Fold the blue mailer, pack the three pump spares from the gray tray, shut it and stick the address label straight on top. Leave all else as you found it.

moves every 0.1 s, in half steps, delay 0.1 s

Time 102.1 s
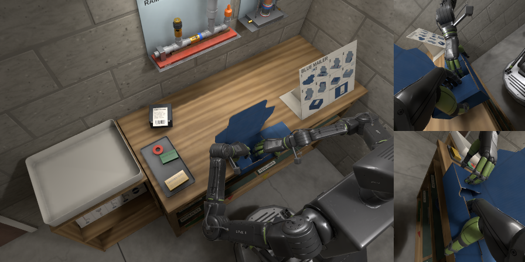C558 R589796397492600503401492509096t516487623i521605624m504607625r488607622l472605602e691742412 L553782386508600505414509449051t515486624i521421625m504418625r488420622l473418610e520755303

L491526506496502510500t503468491i499516497m500511498l500505500
L494530506498502511500r500502500
Rm504488503 L497528508504500512500t501473491i500516497m500509499r500506500l500506500
Rt498500500 L498528515516500515500t500476492i500514497m500507499r500507500l500506500
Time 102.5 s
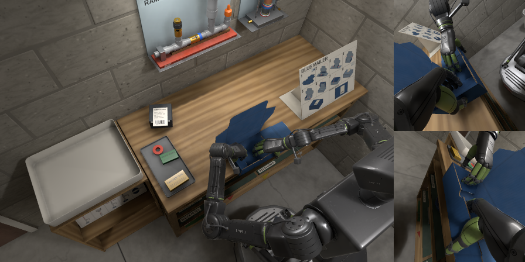C558 R589796397492600503401492509096t515488623i521605624m504607625r488607622l472605602e691742412 L550786386501600502414502449027t517471622i521430624m504428623r488425622l473423610e520754304

L496526521524500518500t499479494r500506500l500506500
L495524523530500519500t499484496i500504500m500501501
Rm504487502 L493526526533500519500t498491498i500502500m500499501l500501500
L491526525535500520500t499497499i500501500m500499500r500499500l500499500
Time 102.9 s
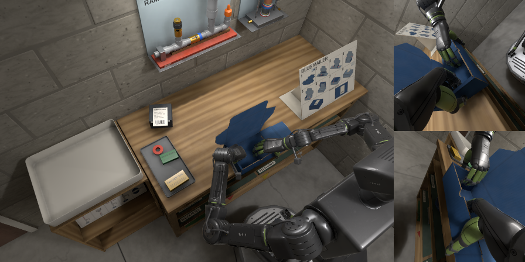C558 R589796397492600503401492509096t515488623i521605624m503608625r488607622l472605602e691742412 L548789389488598518414499449019t519469622i521436623m504435623r488432622l473430610e521756299

L492522521535500520500t500498499i500503499m500501499
L492520516533500519500m500501499
Rt499500500m504486503 L491516514529500518500t496503501i500496501m500496502r500503500l500503500
Rm504485504 L492510509520502513500t496491499i499501501m500498502
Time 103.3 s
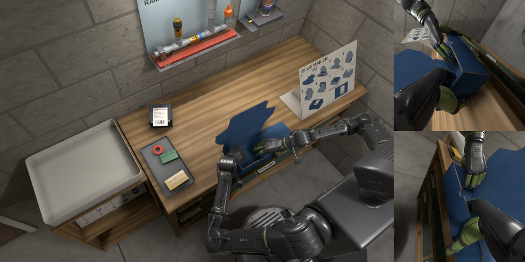C558 R589797397492600503401492509096t515488623i521605624m504608624r488607622l472605602e691742412 L546793393474586543414499449025t520474623i522433624m504434623r488431622l473429610e524760290

L492506505512500507500t498479494i499509498m500502500
L493502503507500504500t503470489i499517495m500507498
Rm504484504 Li499519494
L496500502t503473490i499519495m500508498r500502500l499502500
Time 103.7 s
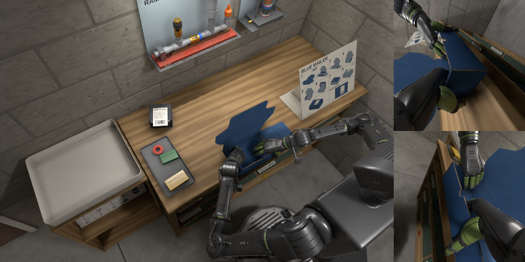C558 R589796397492600503401492509096t515488623i521605624m504608625r488607622l472605602e691742412 L545794394470581550414499449023t517470623i521431625m504433624r488434622l473432610e524761287

L496498502i499519495
Lt503474490i500519495m500508498r500503500l500503500
R508530498m504484503 L498498503t503473489i500519494m500508498r500503500l500503500
L498496503
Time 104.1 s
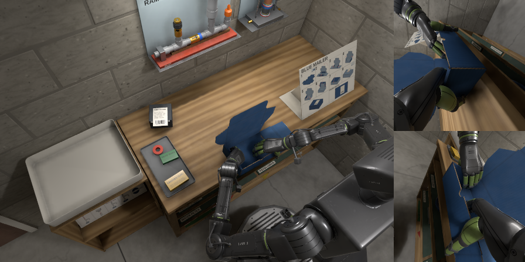C558 R589796397492600503401492509096t515487623i521605624m504607625r488607622l472605602e691742412 L544794393469581550414499449014t517466622i521436624m504437624r488436622l472434610e524760287

L499496502t503474489m500507498r500503500l500503500
L501494503i498514495m500506498r500503500l500503500
Rt498502500m505484503 Lt503477489i498513495r500503500l500503500
Lt503476489i499514495m501506498r500503500l500503500
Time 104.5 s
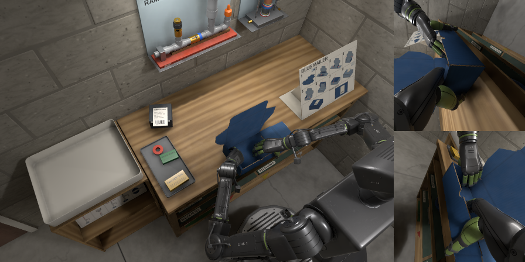C558 R589796397492600503401492509096t515487623i521605624m504607625r488607622l472605602e691742412 L543794393469581550414498449004t518460622i521442623m504441623r488440622l472438610e523760286

L502494504i500515495r500505498
Lm501507498r501506498
Rt499500500 Li499515494
Lt503475488
hold
